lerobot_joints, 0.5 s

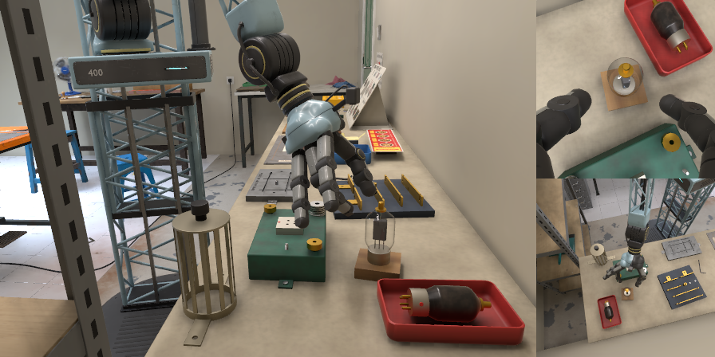R joints -27 49 11 112 -8 -16 80, 655 471 135, 39 45 -80, 75 -66 1, 71, tips 0 -48 176, 30 125 156, 0 46 178, -30 125 157. Torso joints 660. Base. Camera 1281 265 380, -95 9 -31, 11 99 -5
{"j1.pos": -26.9, "j2.pos": 49.1, "j3.pos": 10.6, "j4.pos": 112.0, "j5.pos": -7.8, "j6.pos": -15.9, "j7.pos": 80.4, "grip.pos": 47, "thumb_x.pos": 0.0, "thumb_y.pos": -48.0, "thumb_z.pos": 176.1, "index_x.pos": 30.3, "index_y.pos": 124.7, "index_z.pos": 156.5, "middle_x.pos": 0.0, "middle_y.pos": 46.2, "middle_z.pos": 178.1, "ring_x.pos": -30.3, "ring_y.pos": 125.0, "ring_z.pos": 156.7, "t1.pos": 659.8, "forward.pos": 0.0, "left.pos": 0.0, "turn_left.pos": 0.0}

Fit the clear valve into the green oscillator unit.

{"j1.pos": -28.6, "j2.pos": 55.4, "j3.pos": 9.5, "j4.pos": 105.5, "j5.pos": -9.6, "j6.pos": -16.3, "j7.pos": 82.6, "grip.pos": 31, "thumb_x.pos": 0.0, "thumb_y.pos": -34.8, "thumb_z.pos": 174.4, "index_x.pos": 30.3, "index_y.pos": 120.7, "index_z.pos": 160.3, "middle_x.pos": 0.0, "middle_y.pos": 27.8, "middle_z.pos": 175.5, "ring_x.pos": -30.3, "ring_y.pos": 119.8, "ring_z.pos": 161.0, "t1.pos": 661.7, "forward.pos": 0.1, "left.pos": 0.0, "turn_left.pos": 0.0}
